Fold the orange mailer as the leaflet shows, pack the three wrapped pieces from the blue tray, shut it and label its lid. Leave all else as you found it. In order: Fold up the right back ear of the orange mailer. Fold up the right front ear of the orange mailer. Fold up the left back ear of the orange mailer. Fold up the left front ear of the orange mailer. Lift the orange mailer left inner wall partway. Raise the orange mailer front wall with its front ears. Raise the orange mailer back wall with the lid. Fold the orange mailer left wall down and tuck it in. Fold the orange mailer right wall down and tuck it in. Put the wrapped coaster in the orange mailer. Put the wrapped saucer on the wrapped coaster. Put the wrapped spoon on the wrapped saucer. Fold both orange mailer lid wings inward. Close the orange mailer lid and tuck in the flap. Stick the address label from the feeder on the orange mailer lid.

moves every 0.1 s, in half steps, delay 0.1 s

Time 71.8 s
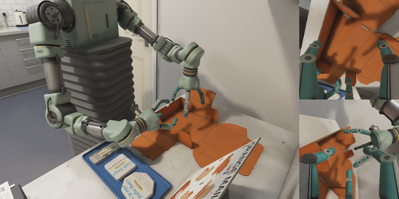C529 R519610415569512571561439451078t500453647i541524647m459524647e413601400 L544610432500600500596500528142t500582647i571459647m430460647e527565499

L500496504
hold
hold
L499498503
L495498504t500496500i497502500m503502500
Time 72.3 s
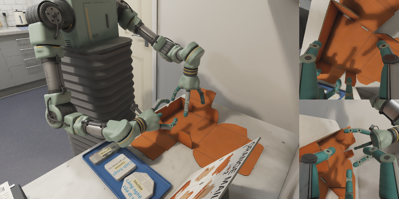C529 R519610415569512571562439451078t500453647i541524647m459524647e413601400 L544610432500600500596500528142t500582647i571459647m430460647e527565499

R496510501497498499500t500490499 L478498521503500503500t500488500i490506500m510505500
R499510498497496499500 L457502538507498506500t500488500i490506500
L443514552507498508500t500490499i492505499m508504499
R500510500497496497500 L441532553507498508500t500493502i489507502m511507502
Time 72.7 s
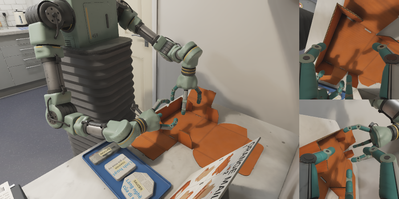C529 R519610414568512572562439451079t500451646i541524647m459524647e414601400 L540610435498600502596501528124t500570647i560465647m439465647e528566501

L458556540t500504500i499501500m500501500e477544528
Rt500493500 L478574521504498505500t500502499m499500499e461554509
L495582504t500500499i503498499e451556491
Rt500494500 L505580496t500487501i483509500m516509500e453548484
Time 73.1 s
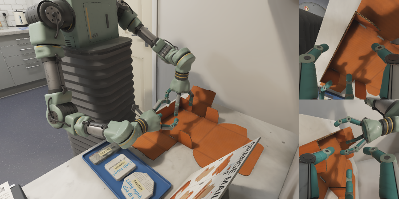C529 R520610414568512573562439452080t500450646i541524647m459524647e415600399 L534619441495600505596503529118t500569647i557467647m442467647e526571507

L508568493t500498500i500499500m500499500
R495510504t500495500 L508556493
L507542495i509495499m492495499
L503534497
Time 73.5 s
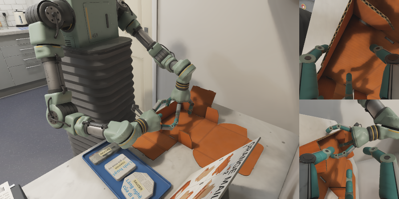C529 R520610414568512573563439451080t500451646i541524647m459524647e415600399 L536629440494600505595504530113t500566647i555468648m444467647e520577504

Rt500495500 L502530499
Rt500496500 L501528502
L500528504
Lm496501500
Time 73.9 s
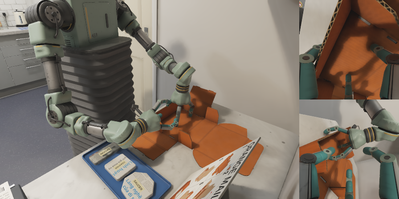C529 R519610414568512573562438452079t500452646i541524647m459524647e415600399 L536632439496600503595503530116t500566646i558466647m445465646e518578504

Lt500501500m495501500
Lm494502501
Rt500495501
Lt500501501i499501500m493503501
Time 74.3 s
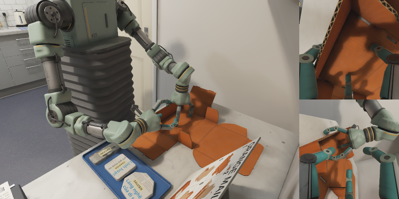C529 R519610414568512573562438452079t500453646i541524647m459524647e416600399 L536632439497600502595503530116t500566646i559466647m446465646e518579504

Lm492503501
Lt500501501m491503501
R499508503
R499494503t500494500 Lm490504500
R501472502498500501500 Lm489504500
R520454486508504514500t500495499
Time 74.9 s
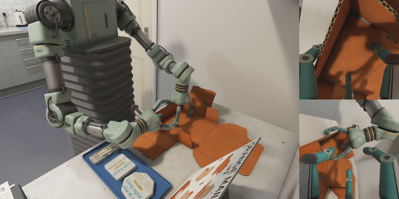C529 R519610414568512573562438452079t500452647i541524647m459524647e415600399 L536632439497600501596502529116t500567647i558467647m446465647e518579505

R548442462520510535500t500499499 Lt500501500m488504499
R576444441532516556500t500504500e562454429
R591454426540520570500t500505500e585438420 Lm488502499
R602472420544522580500e602428424 Li498501501
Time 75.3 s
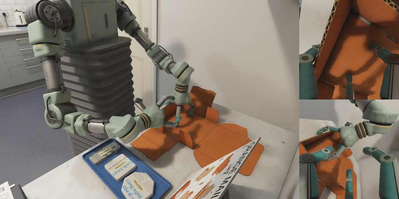C529 R524603410568516571568451446081t500449647i541524647m459524647e419597392 L536632439497600501596502529119t500568646i559466646m441468647e518579505

R607494416544522581500 Lm494501500
R600522421543522578500 L498524505507500506500m497501500
R590546429538520571500 Lm498499500
R564568449529516553500 Lt500495501i491505501m510502502
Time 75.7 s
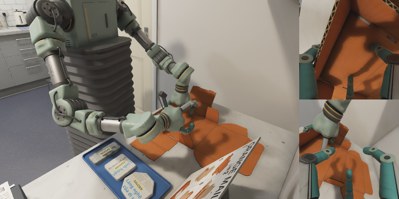C529 R540601397567527569573495431079t500452647i541524647m459524647e435585382 L536632439498600502596502530123t500567646i559466646m435467646e518579504

R534580472 Lt500494501m513503502
R507582495506504515500 Lt500494501i492505501
R490572508499500503500
R482546515493496492500 L495524508
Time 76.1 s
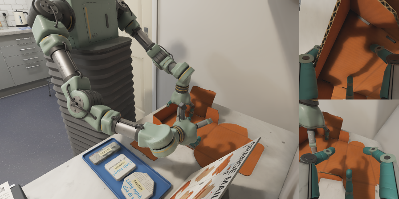C529 R547612391564533569566520428079t500452647i541524647m459524647e448578382 L537632439498600502595501530118t500566646i555469646m436466645e518579504

R479520517487494484500 Lm511503503
R479498517482490477500
R479486517481490473500 Lt500496501i496502501m510502502
R476482516480488471500 Lt500497501i498501501m508501502
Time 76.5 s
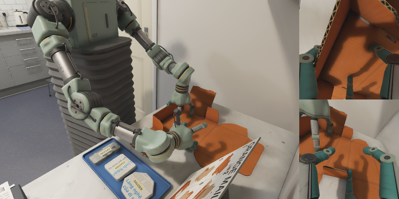C529 R545618393565533569569512429079t500452647i541524647m459524647e446581384 L537632438498600502595501530118t500565646i555469646m436467646e518579504

R477482518480488471500m500498500 Lt500498501i499500501m507501502
R475484518480488469500 Lt500499501i499500501m506500502
R474484521480488469500m501497500 Li499500501
R472484522480490471500m501496500 Lt500500501i499500501m505500502
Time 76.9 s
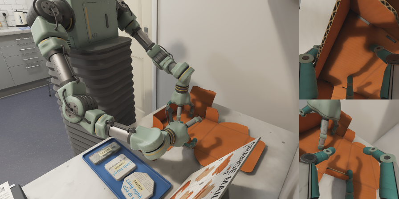C529 R541615396565530570574494433081t500452647i541524647m458526647e441585385 L537632438498600502595501530119t500565646i557468646m436467646e518579504

R470484522483490472500m502495499
R465480526486492475500m503494499 Lt500499501i497501501m506500502
R458476531494494479500 Lt500495501i492504501m511503502
R452474538498496484500m505492500
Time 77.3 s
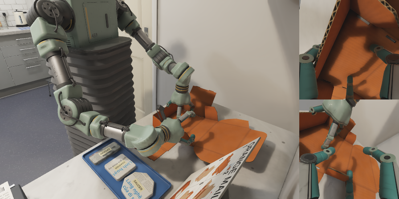C529 R537613399566527570575475439082t500452647i541524647m456527646e435589386 L537632438498600502595501530120t500565647i558467647m436466646e518579504

R450478543503498486500m505491500
R447486546504498488500m505490500
R446496549502498489500m504489500
R446508549498498490500m503489500 Lt500497501i497502501m509502502
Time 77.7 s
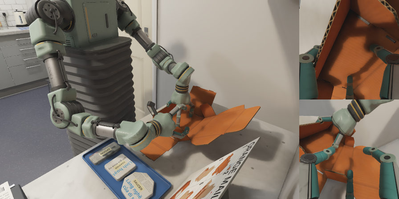C529 R530609404567522571574467441080t500452647i541524647m459527646e426593388 L537632438498600502595501530118t500565647i555468646m436466646e518579504

R448518548494496490500 Lt500498501i498501501m508501502
R454528541491496488500m498490500 Lt500499501i499500501m507501502
R464534533492496490500m495491500 Li499500501m506500502
R474536523495498491500m492493500 Lm505500501
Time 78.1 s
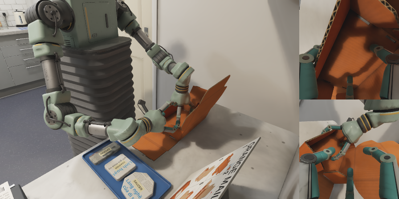C529 R523609411567519571572460443074t500452647i541524647m467523646e417597392 L536632438498600502596501530119t500565647i556468646m436467646e518579504

R483536517496498495500m489494500 Lt500499500m506500501
R489530511m485496501 Lt500498501i496501501m508501502
R494526507498498501500m482497501 Lt500497501i495502501
Rt500497500m480498500 L494512511i496502501
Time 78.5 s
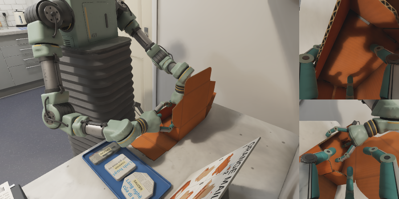C529 R519612413568518571570454446069t500455646i541524647m470520646e414599395 L536632439498600502596501529120t500566646i557468647m436467646e518579504

Rt500495501m479498500 L492496512i496502501m509501502
R499524503501500504500t500494501m477499500 L489476515i496502501
Rt500493501m475499499 L489454515t500495501i496502501m509502502
Rt500493500m473500499 L491426510t500503499i505497499m502500500
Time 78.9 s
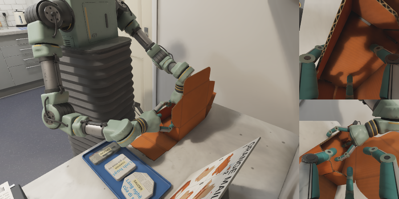C529 R519612414567519572570453446070t500456647i541524647m469521646e414599395 L535631440496600504596502529113t500564647i553469647m440467647e518579504

Rt500492500m471500498 L494404507t500504499
Rm470501498 L496400506i505497499e547446505
Rt500492500m469501497 L496408506
Rt500492500m468501497 L497432503
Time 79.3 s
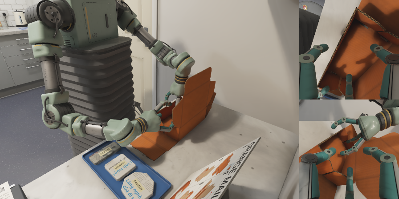C529 R519612414568518571570453446072t500455646i541524647m467522646e414599395 L534619441495600504596503529116t500567647i557467647m443467647e524573506

Rt500492500m467501497 L499460503
Rm467501496
Rm466501496
R496530501m465501496
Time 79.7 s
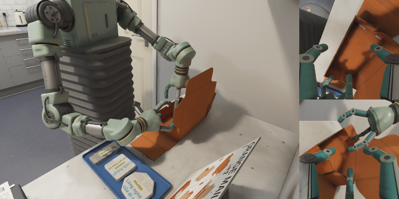C529 R519611414568518571569452446075t500453646i541524647m465523647e414599395 L534611442495600505596503529117t500567647i558467647m442467647e528567506

hold
Rm464500495
hold
Rm464500494 L501498497
Rm463499494 L502500495
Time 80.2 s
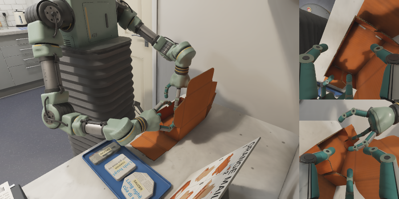C529 R519611414568519571569452446077t500452646i541524647m462524647e414599396 L534611442495600505596503529117t500567647i558467647m442467647e528567506

hold
Rt500494501m463499494
hold
Rm462498493
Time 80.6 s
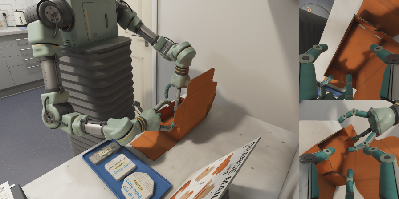C529 R519611414568519571569451446078t500452647i541524647m462525647e413599396 L534611441495600505596503529117t500567647i558467647m442467647e528567506

Rt500495500
Rt500496500m462498493
L502496499t500492500i496502500m504502500
R499532498m461497493 L505482502500498500500t500485500i490506500m510505500
R499532496 L512466504498494501500i490506500m510505500
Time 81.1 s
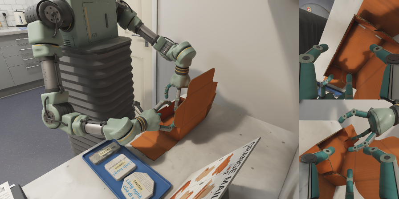C529 R519611414568519571569451447079t500451647i541524647m461525647e414599396 L534611441495600505596504529111t500562647i556468647m444468647e528567506

R499532496505498509500t500497499m461497492 L518454508498490501500t500494500i490506500m510506500
R499532496m461496492 L524452512497486503500t500498500i490506500m510506500
L542462525495476504500t500498500i490506498m510506499
Rt500498500 L559474535492468507500t500495500i490506494m510506495e518488542
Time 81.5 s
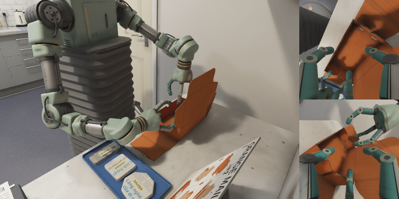C529 R519611414568519571569451447079t500451646i541524647m461525647e414599395 L537604442494600503594504534084t500552647i543476647m457475647e532562507

Rt500499500m460496492 L573482545490462508500t500493500i490506490m510506490e514496553
L577488550490458508500t500489494i489506488m511506487e509502557
Rm460495491 L578490553490458508500t500488491i496502494m508505491e509500557
Rt500500501 L578492553490458508500t500488489i496502496m503502496
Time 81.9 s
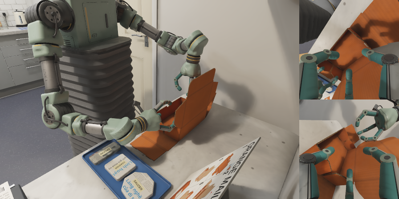C529 R519611414568519571569451447079t500451646i541524647m461525647e414599395 L547601449490599497585510552056t500542643i529484635m471483635e534561514

R499532496507498508500m459495491 L577494554490464508500t500488493i496502498m503502498
L572498554488468509500t500485496i484509490m514508491
R499532496t500501500 L568500553488474509500t500502501i499500500m501500500
Rm458496491 L563504553488480509500t500504498i503498502
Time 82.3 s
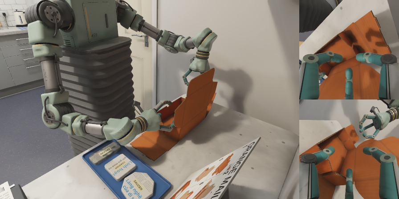C529 R519611414568519571569451447078t500451647i541524647m461523647e414599395 L558601457487599489573517566031t500525635i519489629m480489629e536560522

L561506552489486511500t500504498
L557508553487492511500e497504527
Rm457497491 L554510552487494511500t500499499e496506523
Rt500500499 L549510550487498511500
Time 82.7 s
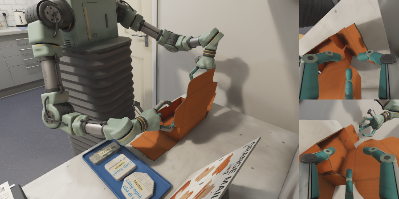C529 R519611414568519571569450447078t500452647i541524647m461523647e414599395 L567601465482597481566526570043t500530633i525485633m475485633e536560528

L545510545489498511500
L540508542490500508500
Rm456497490 L538508537492500507500
L532506533492500507500
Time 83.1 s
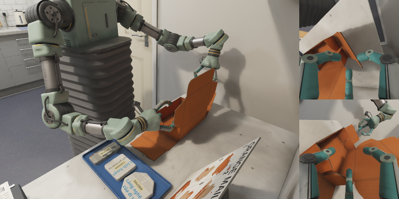C529 R520611414568519571569450447077t500453646i541524647m461523647e414599395 L574603472477594475564534569043t500530632i525485633m475485633e536561531

L523506521
Rt500499501
Rm456498490
Rm455498490
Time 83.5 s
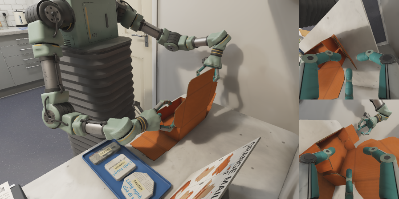C529 R520611414568519571569450447078t500453646i541524647m461523647e414599395 L577604476474593472563538568043t500530632i525485633m475485633e536559532

hold
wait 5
L513528506498500501500
Rm455498489 L524558512497500503500
L521588511
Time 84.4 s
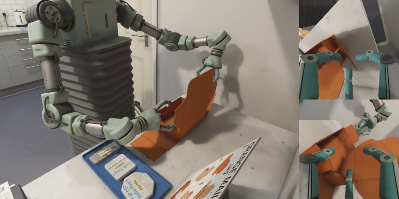C529 R519611414568519571569450448078t500452647i541524647m460523647e414599395 L578604476475593472563538568043t500530632i525485633m475485633e536559531

L509596501497500503500
L482562477
Rt500500499 L462516457498500501500
L445480435
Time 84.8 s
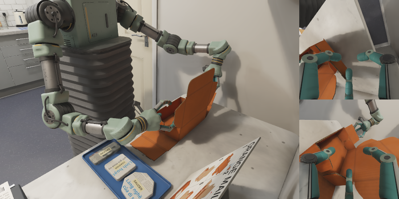C529 R520611414568519571569450448078t500452647i541524647m460523647e414599395 L580617477472591471562540567043t500530632i525485633m475485633e534563527

L434466425
L425472417
L423480412
Rt500500501 L421488413m499500500e480526471
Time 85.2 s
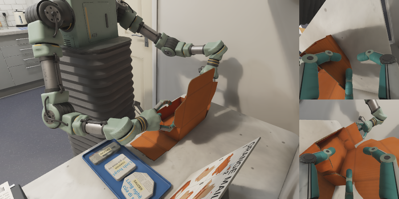C529 R519611414568519571569450448078t500453646i541524647m460523647e414599395 L571614467473592470562540567043t500530632i525485633m475485633e532566527

L427492417502500499500
Rt500499501 L435500426509500495500
L446512437515500488500
L460520453521500483500
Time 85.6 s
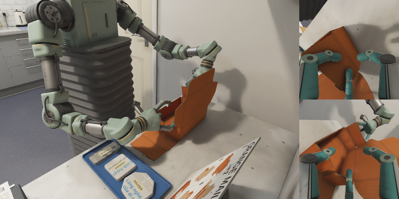C529 R519611414568519571569450448078t500453647i541524647m460523647e414599395 L559612455474592471563539568043t500530632i525485633m474485633e529570523

L474524467524500478500i501499500
L486526480527500477500i501498500
L491530488529500474500
L495536493527500475500m500498501
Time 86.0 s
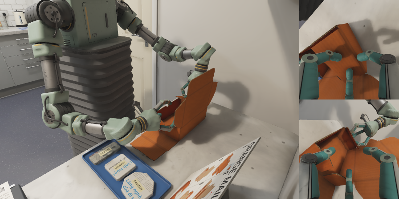C529 R519611414568519571569450448078t500453647i541524647m460523647e414599395 L554615449483597482566525571042t500530632i525486632m474486632e528571518

L498542494526500477500
L501554497521500483500i502498501m499497501
Rt500499499 L501562497515500488500
L499568498510500492500i501499502
